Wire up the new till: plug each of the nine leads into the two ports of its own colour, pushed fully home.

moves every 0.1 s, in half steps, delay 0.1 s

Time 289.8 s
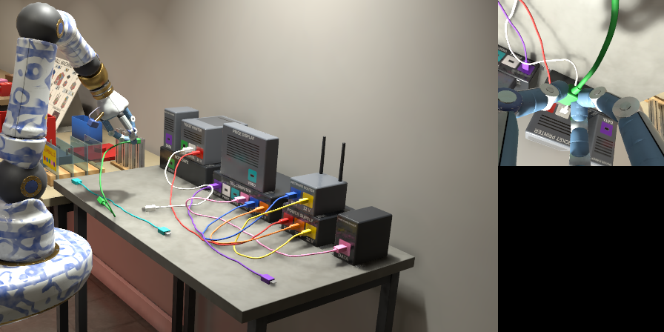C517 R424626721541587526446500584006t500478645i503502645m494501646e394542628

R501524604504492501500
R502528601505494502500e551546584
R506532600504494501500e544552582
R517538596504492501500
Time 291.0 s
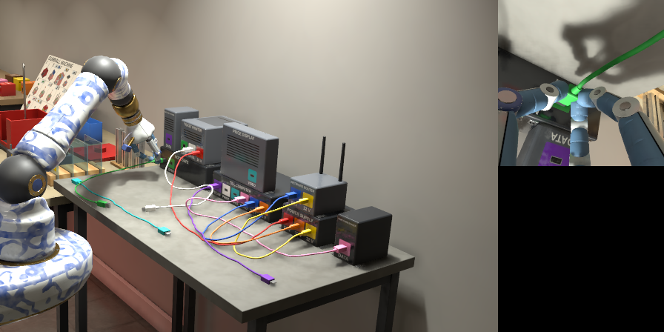C517 R436657767536587533437496578006t500478645i503502645m494501646e414574668

Rt500529483i466480463m538480461
Rt500526486i469482469m535482466
hold
hold
R503500503
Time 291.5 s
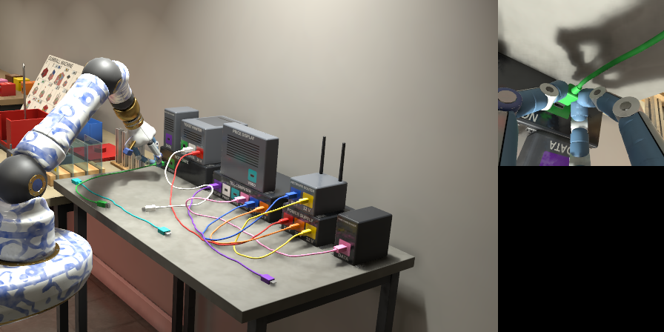C517 R436657767536587533437496578006t500477645i503502645m494502646e414574668

R506502504502498499500
R506504506
R506502506501498497500
R505502509503498497500
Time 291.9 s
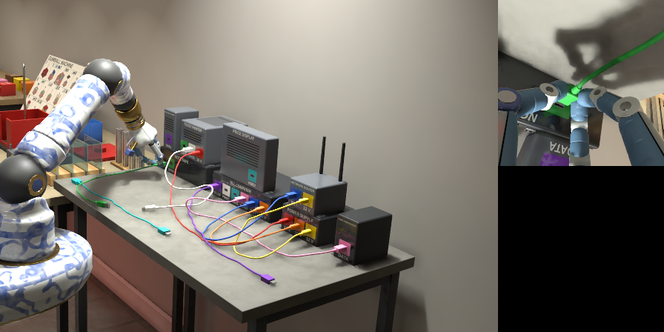C517 R437658768537586535436496577006t500477645i503502645m494502646e415575669

R505502507
R506502506
R507502508502498499500
R506502506
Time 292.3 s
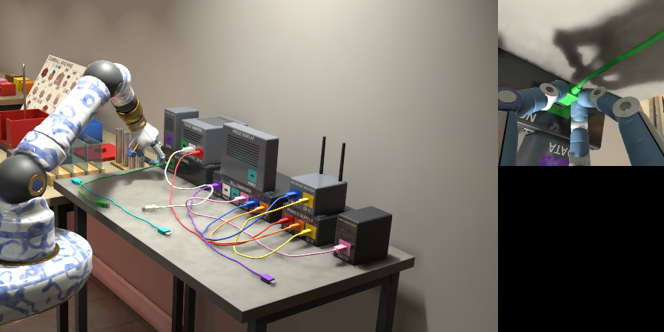C517 R439659770537585536435496576006t500477645i503502645m494502646e415576670

R508500506
R508500506
R508502506
R509500507t500528484i467481465m537481463
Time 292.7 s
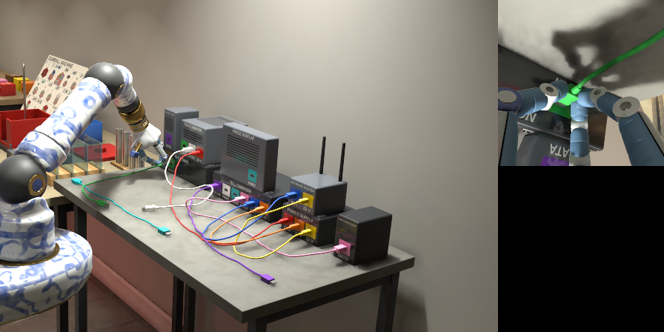C517 R440659771537585537435495576006t500477645i503502645m494502646e415578670

R512500509t500532481i464479459m539479457
R512500509t500535477i462478453m542478450
R500500500t500536476i461477450m543477447
hold
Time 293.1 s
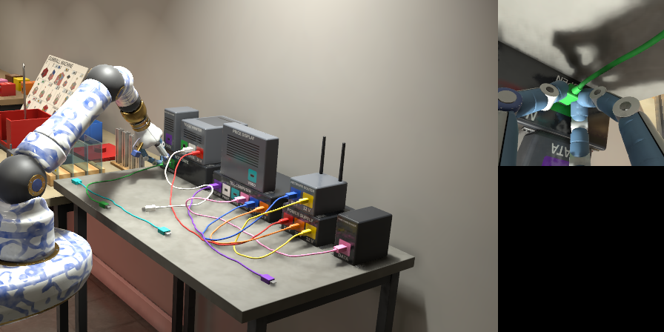C517 R441659772537585537435495576005t500478645i503502645m494502646e415579671

hold
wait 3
R507502502t500534478i462478454m542478451
R515502505t500529483i466480463m538480460
R520502510t500527485i467480466m536481463
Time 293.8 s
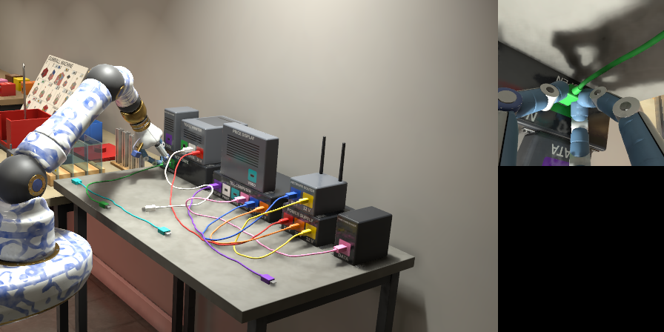C517 R441659772537585537435495576006t500478644i503502645m494502646e416579671

R523504511t500531482i464479460m539479457
R520504508t500534478i462477453m541478451
R520504510t500536476i460477450m542477447
R520504510
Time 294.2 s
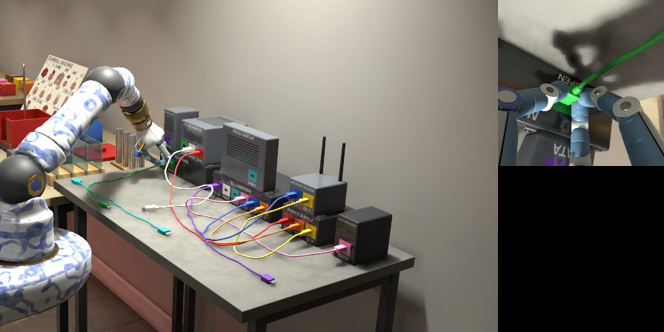C517 R442659772537586536435495576005t500478644i503502645m494502646e416580672

Rm542477448
R511504507
R506504504
R506504504
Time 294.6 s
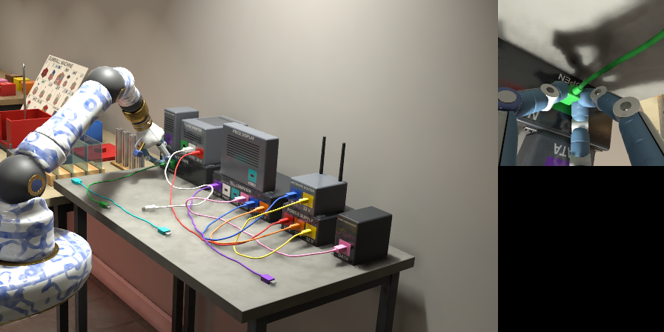C517 R442659772537585536436495576005t500478644i503502645m494502646e416580671

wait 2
Rt500501497i486491489m517492487
Rt500481500i501500499m502500498
Rt500477499
Rt500476499
